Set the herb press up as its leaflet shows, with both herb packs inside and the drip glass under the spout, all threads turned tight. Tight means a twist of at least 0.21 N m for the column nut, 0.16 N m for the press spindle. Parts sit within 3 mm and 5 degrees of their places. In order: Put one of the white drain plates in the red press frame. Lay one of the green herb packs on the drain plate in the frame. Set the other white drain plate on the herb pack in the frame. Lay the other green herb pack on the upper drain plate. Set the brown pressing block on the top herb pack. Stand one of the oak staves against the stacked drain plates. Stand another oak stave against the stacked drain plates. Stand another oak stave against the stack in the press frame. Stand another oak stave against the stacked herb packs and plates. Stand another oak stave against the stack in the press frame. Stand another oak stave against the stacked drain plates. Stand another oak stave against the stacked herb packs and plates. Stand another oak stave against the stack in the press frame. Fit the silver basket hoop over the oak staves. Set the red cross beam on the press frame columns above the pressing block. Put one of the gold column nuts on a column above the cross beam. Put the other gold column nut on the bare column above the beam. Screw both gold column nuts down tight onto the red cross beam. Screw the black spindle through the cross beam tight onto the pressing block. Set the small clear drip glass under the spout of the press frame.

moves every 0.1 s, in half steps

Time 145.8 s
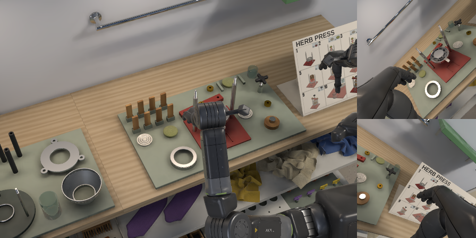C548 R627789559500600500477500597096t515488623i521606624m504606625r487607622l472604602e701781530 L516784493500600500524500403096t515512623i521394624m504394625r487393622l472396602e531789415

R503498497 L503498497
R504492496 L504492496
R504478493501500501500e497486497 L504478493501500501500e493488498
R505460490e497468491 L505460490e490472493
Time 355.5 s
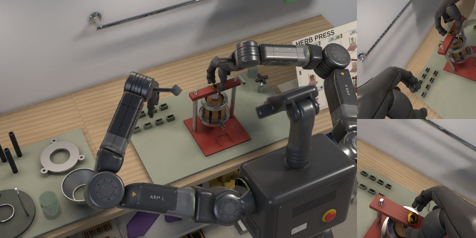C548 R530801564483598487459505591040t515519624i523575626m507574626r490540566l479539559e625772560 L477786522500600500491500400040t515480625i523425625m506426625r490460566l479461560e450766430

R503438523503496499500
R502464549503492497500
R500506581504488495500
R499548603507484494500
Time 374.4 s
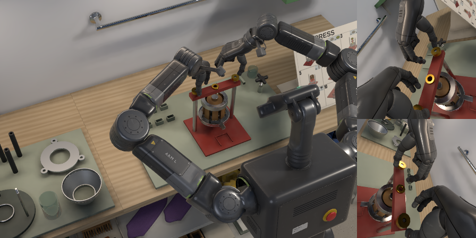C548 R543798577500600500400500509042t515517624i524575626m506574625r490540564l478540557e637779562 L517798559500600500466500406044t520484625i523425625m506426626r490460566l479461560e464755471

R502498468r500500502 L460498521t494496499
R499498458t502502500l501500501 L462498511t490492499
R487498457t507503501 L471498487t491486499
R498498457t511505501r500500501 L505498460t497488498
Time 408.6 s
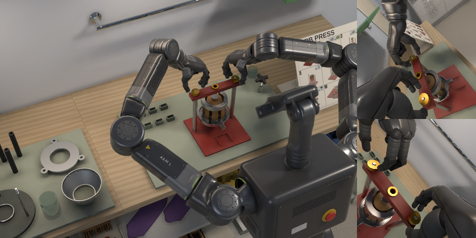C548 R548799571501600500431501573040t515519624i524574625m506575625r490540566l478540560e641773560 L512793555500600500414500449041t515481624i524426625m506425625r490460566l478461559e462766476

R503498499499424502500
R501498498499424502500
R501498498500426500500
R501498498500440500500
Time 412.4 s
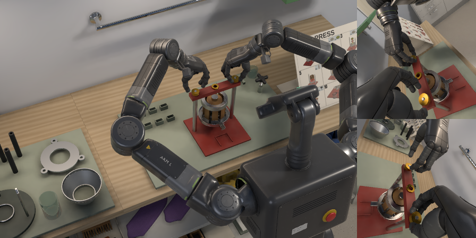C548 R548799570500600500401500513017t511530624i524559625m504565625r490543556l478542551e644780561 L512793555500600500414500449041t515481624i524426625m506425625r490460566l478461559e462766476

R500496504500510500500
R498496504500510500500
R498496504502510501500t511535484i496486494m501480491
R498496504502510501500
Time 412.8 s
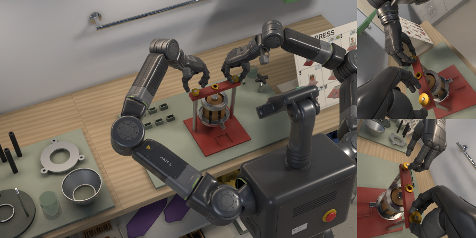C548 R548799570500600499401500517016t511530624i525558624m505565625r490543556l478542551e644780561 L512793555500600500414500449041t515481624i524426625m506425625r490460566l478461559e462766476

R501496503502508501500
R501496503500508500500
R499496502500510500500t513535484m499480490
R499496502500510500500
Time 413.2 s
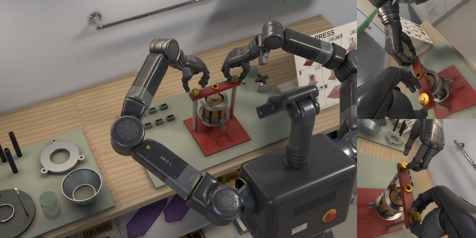C548 R548799570500600499402500522017t511530624i525558624m506566625r490543556l478542551e644779561 L512793555500600500414500449041t515481624i524426625m506425625r490460566l478461559e462766476

R499496502502510501500
R498496504502510501500
R501498498500500500500t497527487i496485494m499475488
R508498497t493518491m499482492
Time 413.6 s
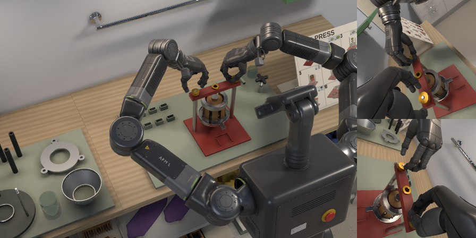C548 R546799570500600499403500526000t527549618i523556624m506560623r490543556l478542551e644779561 L511793555500600500414500449041t515481624i524426625m506425625r490460566l478461559e462766476

Rm499484493
Ri498483493m500484493
Rt495517490m500483492
Ri499481493
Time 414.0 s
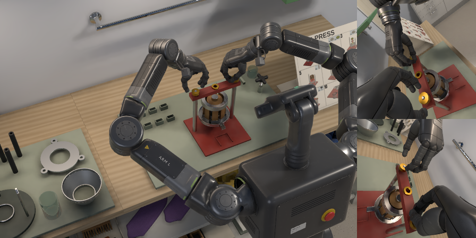C548 R546799569499600499403500524000t524551618i519556624m508559624r490543556l478542551e644779561 L511793555500600500414500449041t515481624i524426625m506425625r490460566l478461559e462766476

Rt497517491m497483492
R514498504501494498500t495511495i500485494m496487494r500500501l501499501
R515498505501486498500t492492502i502500498m498499498r500497503l500499501
R517498510501480498500t491473506i502514500m501512500r500497506l501497505
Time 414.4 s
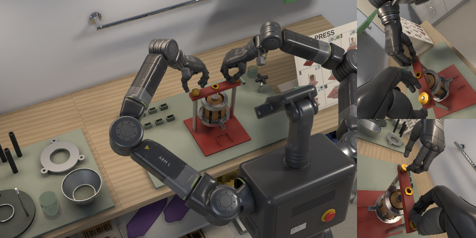C548 R546799569500600499402500519000t524551618i521557625m506560625r490542557l478541552e643779561 L511793555500600500414500449041t515481624i524426625m506425625r490460566l478461559e462766476

R517498512503480499500t490468506i502516500m500515500r500499506l500498505
R514498513503484499500t488463507i501514501m500515501r500500504
R510508511t486466503m500506500r500500502l500500502
Rt495489500m500501500r500500502l501500502
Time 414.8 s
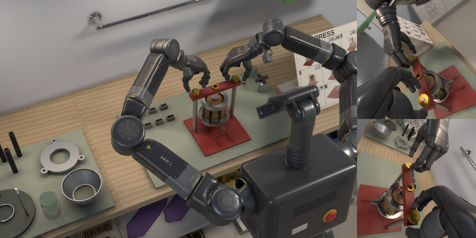C548 R549799571500600500400500509045t514515625i523574626m506576625r490540563l478539557e644781561 L512793555500600500414500449041t515481624i524426625m506425625r490460566l478461559e462766477

Rt501503500r500500502
Rt503508501r500500502l501500502
Rr500500502
Rt501503500l500500501
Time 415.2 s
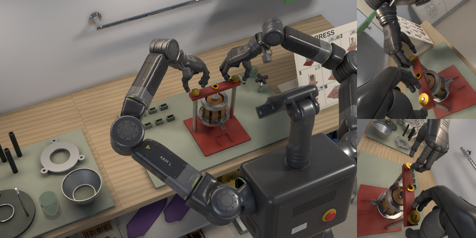C548 R548799571500600500400500509042t514517625i523574626m506575625r490540565l479539559e643781561 L512793555500600500414500449041t515481624i524426625m506425625r490460566l478461559e462766476

hold
R500498500500502500500
R500498500500504500500
hold
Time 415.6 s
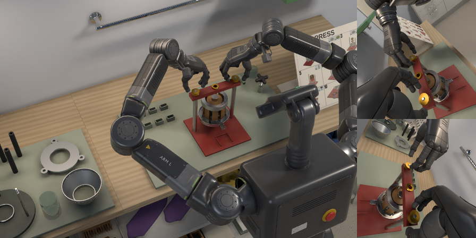C548 R548799571500600500401500510040t515519625i523574626m506575625r490540566l479539559e643781561 L512793555500600500414500449041t515481624i524426625m506425625r490460566l478461559e462766476

R501498498500500500500
R503498499500498500500
hold
hold
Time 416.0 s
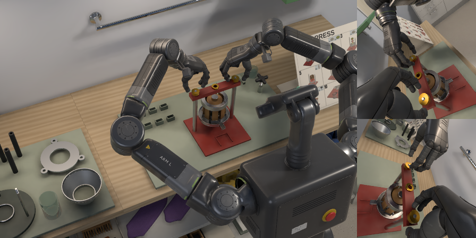C548 R549799571500600500400500510040t515519625i523574626m506575625r490540566l479539559e643781561 L512793555500600500414500449041t515481624i524426625m506425625r490460566l478461559e462766476

hold
R501498498500490500500t500504500i500495500m500497501
R501498498500482500500t500510500i500490500m500491501
R501498498500478500500t500512500i500487500m500488500
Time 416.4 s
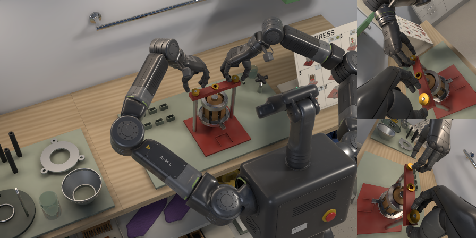C548 R549799571500600500400500502028t515525625i524568626m506569626r490540566l479539559e643781561 L512793555500600500414500449041t515481624i524426625m506425625r490460566l478461559e462766476

R502498501500478500500t500512500i500489500m500487500
R503498499500486500500t501503499i500497499m500498499
Rt502518493i498490495m500493495r500500498l500500498
Rt503533484i497482492m499486491r500500497l501500497
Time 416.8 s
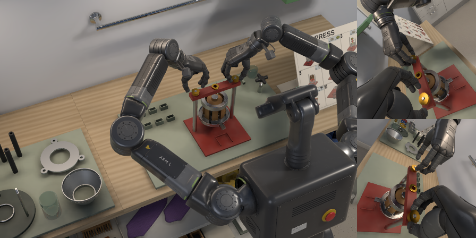C548 R548799572500600500400500494020t516530624i524566625m506565625r490540565l478539558e642782562 L512793555500600500414500449041t515481624i524426625m506425625r490460566l478461559e462766476

Rt504538480i497478491m499482490
Rm499482491r500500497l501501497
Rt504538480i495475490m500480491r500500497
Rl500500498
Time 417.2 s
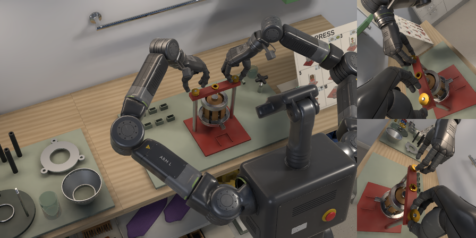C548 R549799572500600500400500494018t516532623i525566625m506564624r490540562l479540555e642782561 L512793555500600500414500449041t515481624i524426625m506425625r490460566l478461559e462766476

Rt503538480r500500497l500500498
Rl500500498
hold
Rr500501498l500501498
R503496497500504500500
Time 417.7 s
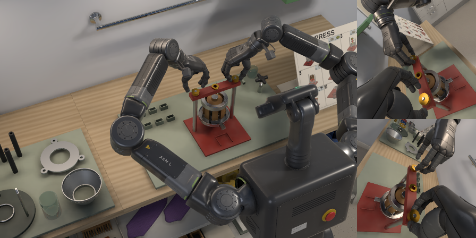C548 R548799572500600500400500494019t516531624i522566625m508564624r490540559l479540553e642782562 L512793555500600500414500449041t515481624i524426625m506425625r490460566l478461559e462766476

R503496497500510500500
R502496496500516500500r500501499l500501499
R502496496500520500500
R503496499502522501500
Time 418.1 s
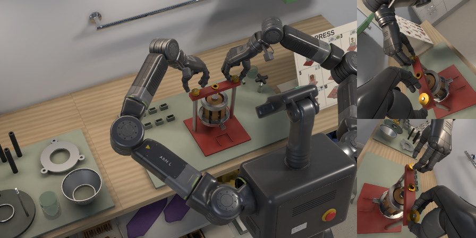C548 R548799571500600500400500503019t515531623i522566625m508565625r490542557l478541551e643782561 L512793555500600500414500449041t515481624i524426625m506425625r490460566l478461559e462766476

R503496499502522501500r499501499e508486497
R503496499501520498500
R503496499500520500500
R503496499500522500500
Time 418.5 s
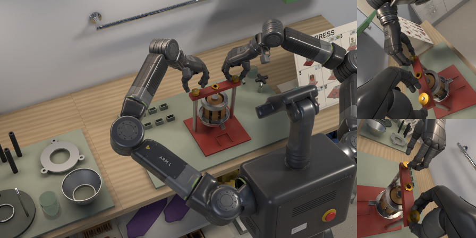C548 R548799571500600500401500515019t512531623i522566625m508565625r490542556l478542551e644780561 L512793555500600500414500449041t515481624i524426625m506425625r490460566l478461559e462766476

R503496499500522500500
R501496498501522498500
R501496498500520500500
R503496499500520500500
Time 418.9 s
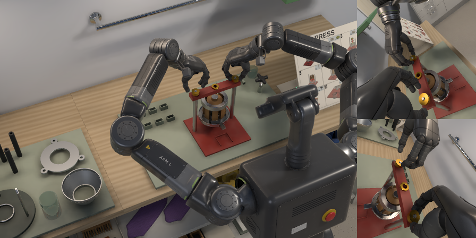C548 R548799571500600500405500530018t511531623i521565625m509565625r489542556l478542551e645778560 L512793555500600500414500449041t515481624i524426625m506425625r490460566l478461559e462766476

R503496499500520500500t510533485i500479493m496482492r500501499
R503496499503522499500t511532486i500480493
R502496496502522501500t511536483i499478492m497481491
R501496494500520500500t511539479i496477490m500486493
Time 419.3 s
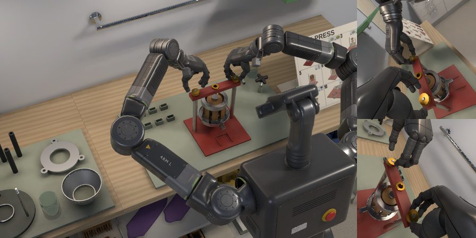C548 R549799572500600501410500544015t511532623i526565625m504559623r490543556l478542551e645777560 L512793555500600500414500449041t515481624i524426625m506425625r490460566l478461559e462766476

R499496493500520500500t511538480i494477491m501488494
R497496492501520498500t511536481m501492496
R496496494501520498500t511534483e492484499
R496496494500520500500
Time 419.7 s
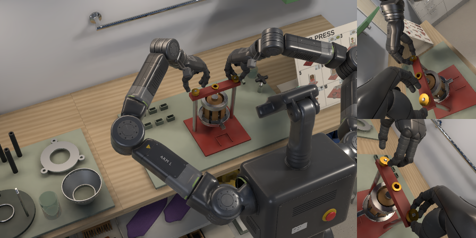C548 R549799572500600501418500557013t510534623i524566626m504558622r490543556l478542551e644775560 L512793555500600500414500449041t515481624i524426625m506425625r490460566l478461559e462766476

R497496492500520500500t512533484m501493497
R493494490500520500500t512531485i497474490m501495498
R493494490500520500500m501497499
R498498495500496500500t512529486i498475490
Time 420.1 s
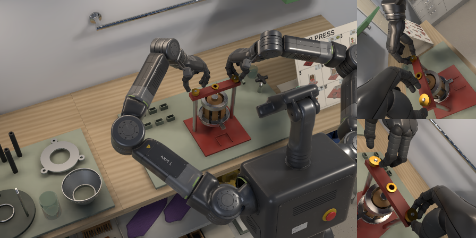C548 R550799572500600500425500567010t511535622i523566626m505555622r490543556l478542551e643773560 L512793555500600500414500449041t515481624i524426625m506425625r490460566l478461559e462766476

hold
hold
Rt511526487i494477491m500495497
hold
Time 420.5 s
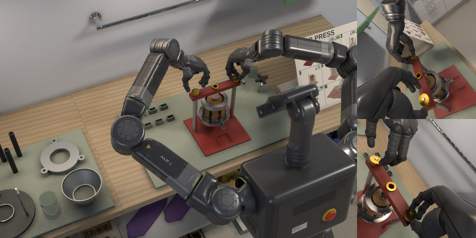C548 R550800573500600501424499565008t512536622i526566626m506552620r490543556l478542551e644774560 L512793555500600500414500449041t515481624i524426625m506425625r490460566l478461559e462766476

hold
R493496492500488500500t509520492i498482494m500500499
R490496489498480499500t503506499i501494499m500501501
R486496487498476499500t500499500i501500500m500502501
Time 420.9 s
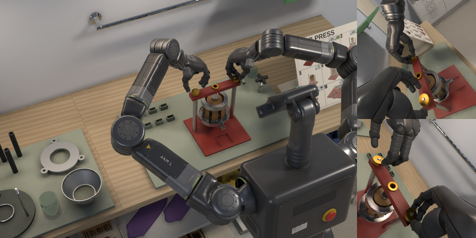C548 R550799573500600501420500560008t512535622i524567626m506549618r490543556l478542551e645775560 L512793555500600500414500449041t515481624i524426625m506425625r490460566l478461559e462766476

R485496484498476499500t500499500i500501500m500503502
Rt500499500i500502500m500505502
R490500484500490500500t501500499i500502499m500506502
Rt502494500i500505500m501515505r500499502l500499501
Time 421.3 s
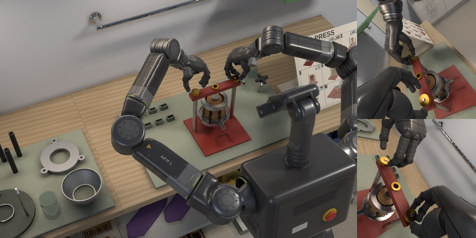C548 R549799573500600500415500552012t511532623i524569626m505548617r490543556l478542551e644775560 L512793555500600500414500449041t515481624i524426625m506425625r490460566l478461559e462766476

Rt503487500i500509499m501525507r500498504l500499504
Rt503487502i500506500m502531509r501497505l500499503
R488502488t502492501i499501499m502534508r500499506l501499505
Rt501498501i499498500m501515502
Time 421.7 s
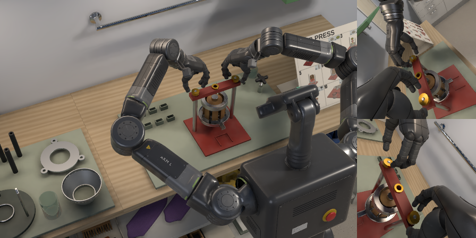C548 R548799571500600500414500551041t514520624i524577625m506574625r490540560l478540554e644776560 L512793555500600500414500449041t515481624i524426625m506425625r490460566l478461559e462766476

R501498498498496499500m500498500r500500504l500500503
R504498500500476500500m499491500l500500502
R503498497500454500500m499492500r500500502
R503498499500438500500
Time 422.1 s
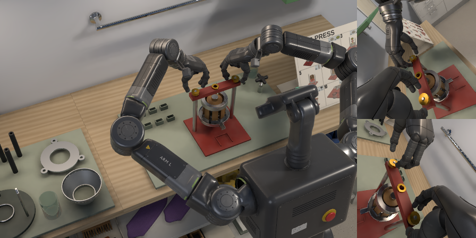C548 R548799571500600500409500542041t515519624i523575625m506577625r490540565l478540558e644777560 L512793555500600500414500449041t515481624i524426625m506425625r490460566l478461559e462766476

R501498498500438500500r500500501l501500501
R499498497499456502500
R502498496500480500500
R502498496500494500500l500499501
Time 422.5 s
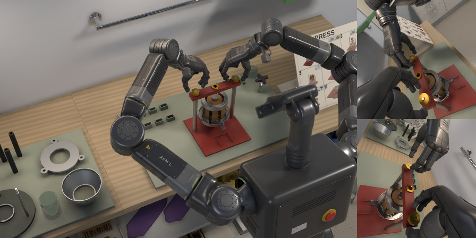C548 R548799571500600500400500508040t515519624i523574625m506575625r490540566l479540559e643781561 L512793555500600500414500449041t515481624i524426625m506425625r490460566l478461559e462766476

hold
hold
hold
R501498498500486500500t500503500i500497500m500497500e496498500
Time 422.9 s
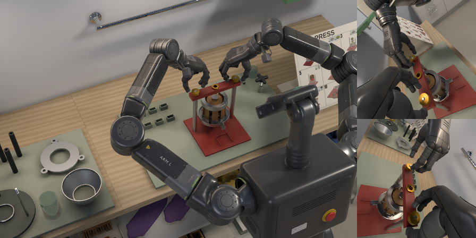C548 R548799571500600500400500507040t515519624i523574625m506575625r490540566l479539560e643781561 L512793555500600500414500449041t515481624i524426625m506425625r490460566l478461559e462766476

R501498498500472500500t500508500i500492500m500491500
R501496498500476500500t500512500i500488500m500488500
R501498498500488500500t500511500i500488500m500488500
Rt500503499i500498499m500498499
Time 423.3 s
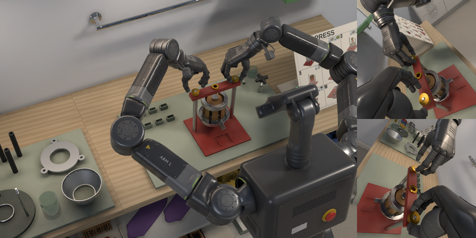C548 R548799571500600500400500494022t515527625i524564626m506564626r490540566l479539560e641782561 L512793555500600500414500449041t515481624i524426625m506425625r490460566l478461559e462766476

Rt502519493i499494497m500492495r500500498l500501498
Rt504535484i498486494m499485491r500500497l501500497
Rt505542479i497481493m499481490l501500497
Rt505539480i497481493r500500497l501501497
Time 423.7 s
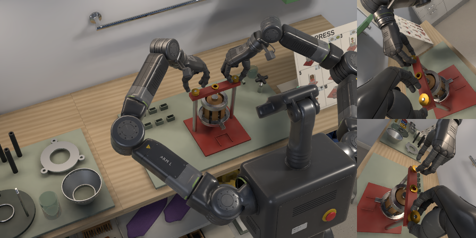C548 R548799571500600500400500494018t516531623i524564625m504563624r490540563l479539557e641782561 L512793555500600500414500449041t515481624i524426625m506425625r490460566l478461559e462766476

Rt505540480i497479492m500480491r500500497l501500497
Rr500500497l500500498
Rt504540479r500500497l500500498
Rm503483492l500500498
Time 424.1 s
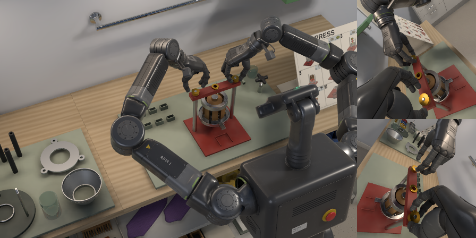C548 R548799571500600500400500494016t516530624i525563625m502561624r490540560l479540554e641782561 L512793555500600500414500449041t515481624i524426625m506425625r490460566l478461559e462766476

Rr500501497l500501498
hold
R499496493500504500500
R499496493500512500500r499501499l500501499
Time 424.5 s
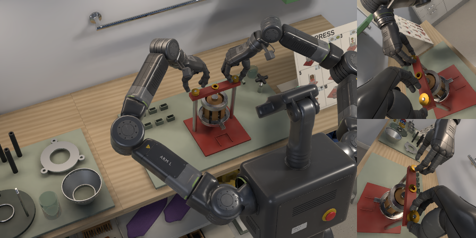C548 R548799572500600500400500496017t517530624i526563625m506562624r490541557l479541552e642782561 L512793555500600500414500449041t515481624i524426625m506425625r490460566l478461559e462766476

R499496493500518500500
R499496493500518500500
R499496493500520500500t503540480r500501499l500501499
R499496493500520500500
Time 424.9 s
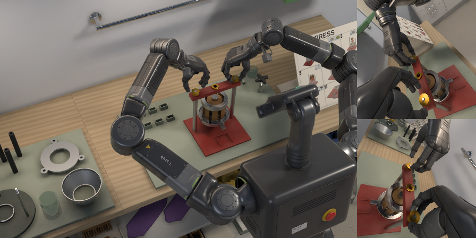C548 R548799571500600500400500507017t514530624i526562625m507563625r490542557l478542551e643781561 L512793555500600500414500449041t515481624i524426625m506425625r490460566l478461559e462766476

R498496495500520500500
R498496495500520500500t507538481i495482493r500501500
R498496495500522500500
R497496497500522500500
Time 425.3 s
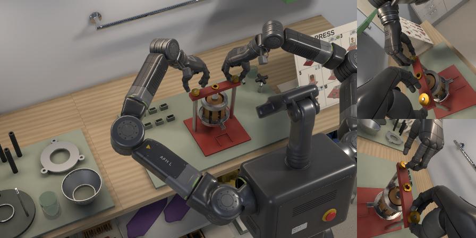C548 R548799571500600500403500523017t511530623i525562625m507564625r490543556l478542551e644779561 L512793555500600500414500449041t515481624i524426625m506425625r490460566l478461559e462766476

R497496497500522500500
R497496497500520500500e501488498
R497496497500520500500t512538482i496483493m498481492
R499496497500522500500m498481491
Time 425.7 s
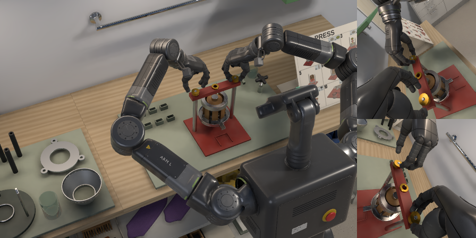C548 R548799571500600500407500536017t509530623i525561624m507564625r490543556l478542551e644777560 L512793555500600500414500449041t515481624i524426625m506425625r490460566l478461559e462766476

R499496497500522500500t514538482
R499496497500522500500t515538482i496484493
R498496499501520498500t516537482
R501498498500494500500
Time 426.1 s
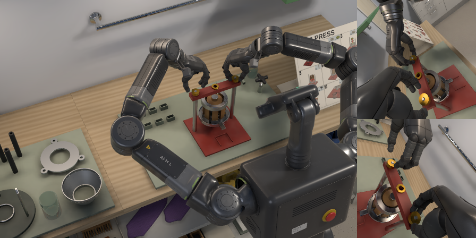C548 R548799571500600500412500547017t508530623i524561624m507564625r490543556l478542551e644776560 L512793555500600500414500449041t515481624i524426625m506425625r490460566l478461559e462766476

Rt517538482
hold
hold
Rt517538481
R499498497500498500500t510522493i498490497m499489496
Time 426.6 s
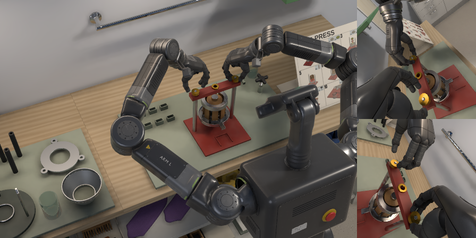C548 R548799571500600500408500540018t510530623i524561624m506564625r490543556l478542551e644777560 L512793555500600500414500449041t515481624i524426625m506425625r490460566l478461559e462766476

R501498498500490500500t501502500i500499500m500499500
R501498498501482498500t499499500i500501500m500501500
R501498498501478498500t500499500i500502500m500501500
R503498499501482498500t500499500i500502500m500502500
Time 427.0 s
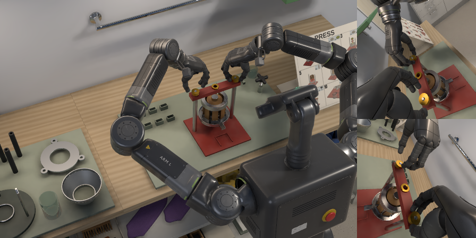C548 R548799571500600500404500529023t510527624i524564625m506566625r490543556l478542551e644778561 L512793555500600500414500449041t515481624i524426625m506425625r490460566l478461559e462766476

R503498499500490500500t500498500i500502500m500502500
R501490498t502492500i500509500m500508500r500499502l500499501
R501476498t503491500i499511500m500508500r500500504l501497503
R501466498t504494500i500508500m500505500r500499504l500498504
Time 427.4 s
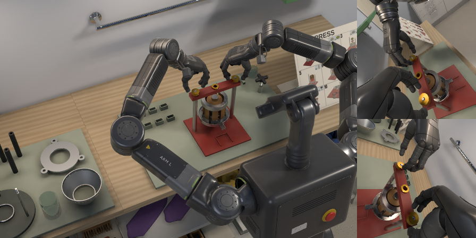C548 R548797571500600500404500526039t512519624i524573625m506574625r490542559l478540553e644778561 L512793555500600500414500449041t515481624i524426625m506425625r490460566l478461559e462766476

R501468498m500502500r500497504l501498504
R501478498t502500500r500498504l501499505
R501488498r500498504
Rr500500502l500501503
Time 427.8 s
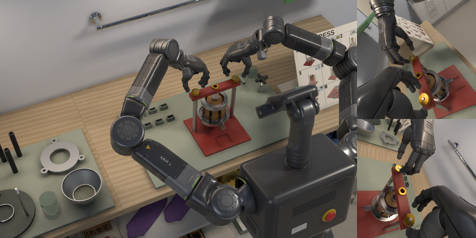C548 R548793571500600500404500526041t514519624i524575625m506575625r490540563l479539558e643776560 L512793555500600500414500449041t515481624i524426625m506425625r490460566l478461559e462766476

Rr500500502l500500501
Rl500500501
hold
Rt500498501i499504501m500497498r500500501
Rt500489502i497514502m499483489
Rt500478501i495522501m499472471
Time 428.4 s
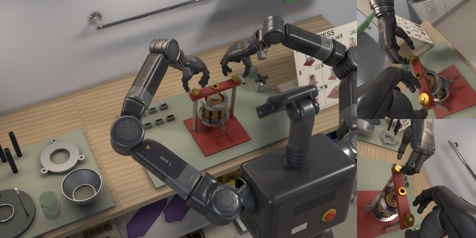C548 R548793571500600500404500526044t514515625i523580626m506569622r490540566l479539559e643776560 L512793555500600500414500449041t515481624i524426625m506425625r490460566l478461559e462766476

Rt501474498i495525498m500476461
Rt501480497i494517497m501487466
hold
Rt500496499m500498493
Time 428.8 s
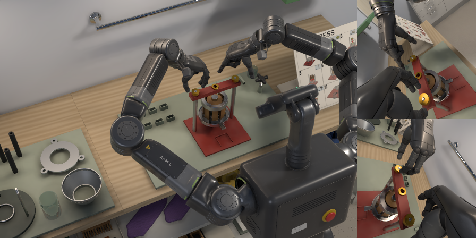C548 R548793571500600500404500526071t515488623i516604624m506544579r490540566l479539559e643776560 L512793555500600500414500449041t515481624i524426625m506425625r490460566l478461559e462766476

Rm500500495
R502498501500502500500t500502501i500498501m500500496 L500498496
R514510513500514500500t500507501i500492501 L485492484500492500500
R530526531500530500500t500512501i500488501 L468486468500480500500
